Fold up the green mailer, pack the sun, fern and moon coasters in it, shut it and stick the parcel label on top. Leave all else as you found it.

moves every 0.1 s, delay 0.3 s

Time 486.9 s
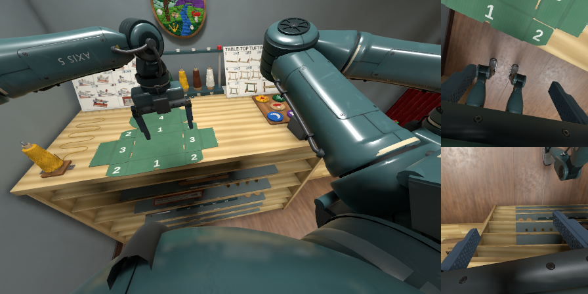C545 R599573299499600500408500461110e529516328 L463568333500600500592500539110e411517278

hold
B504502494
B513507479
B525513461
B534517449
B536518445
B531516452
B521511466
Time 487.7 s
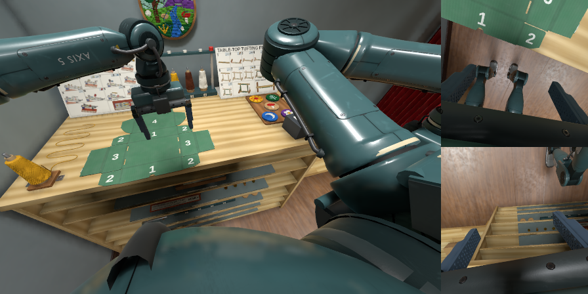C545 R599573299499600500408500461110e529516328 L463568333500600500592500539110e411517278

hold
hold
hold
hold
hold
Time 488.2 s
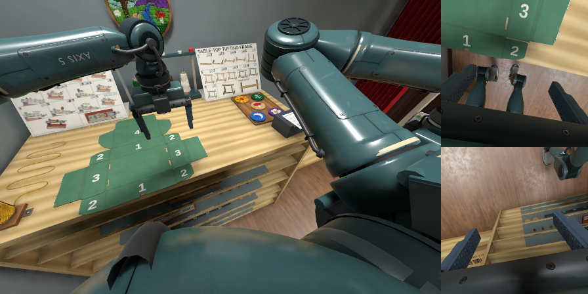C545 R599573299499600500408500461110e529516328 L463568333500600500592500539110e411517278

hold
hold
R500501500 L500501500
R500506500e500506500 L500506500e500506500
R500514500e500514500 L500514500e500514500
R500521500e500520500 L500521500e500521500
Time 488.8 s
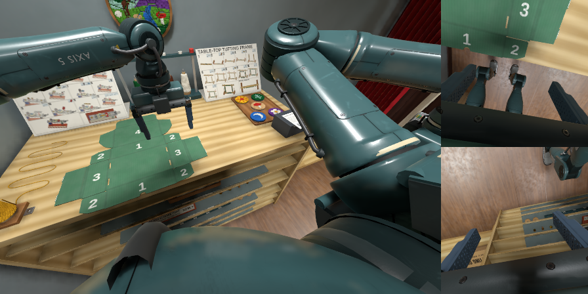C545 R599573299499600500408500461110e529516328 L463568333500600500592500539110e411517278

R500523500e500522500 L500524500e500523500
R500522500e500522500 L500522500e500522500
R500516500e500518500 L500515500e500517500
L500506500
L500501500
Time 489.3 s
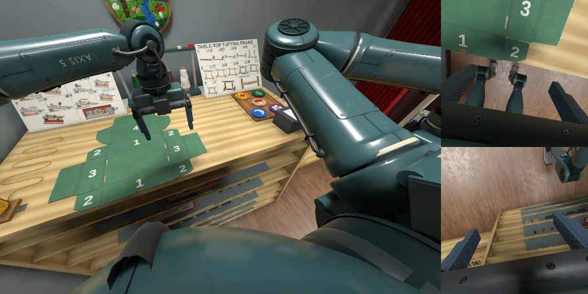C545 R599573299499600500408499461110e529517328 L463569333500600500592500539110e411519278

hold
R500501500
hold
hold
Re498482493
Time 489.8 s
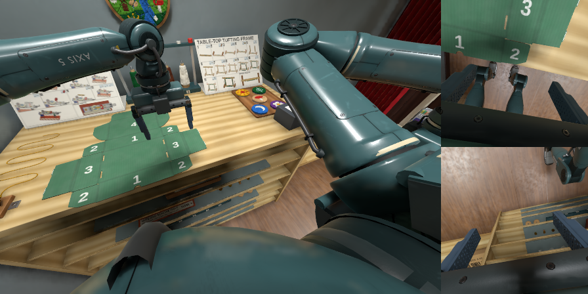C545 R599573299499600500408500461110e529516328 L463568333500600500592500539110e411518278

Re498462485
R500499500e499455481
Re502457479
Re503460477
R500499501e505462475
Re508463474
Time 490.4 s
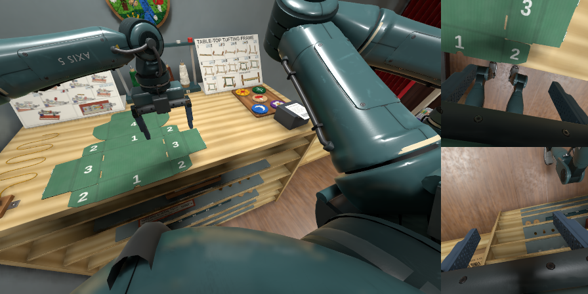C545 R599573299499600500408499461110e529499321 L463568333500600500592500539110e411518278

Re510465473
R500500500500501499500e512468471
Re513471471
R500499500e515475471
Re516477472
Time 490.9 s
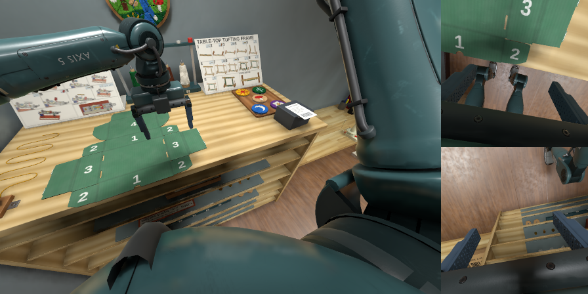C545 R598573299499600500408499461110e534480307 L463568333500600500592500539110e411518278

R501500500501500500500e517480472
Re518482472
Re518485473
R500499500e517486474
R498500504500499499460e512490478 L499501500500500500490
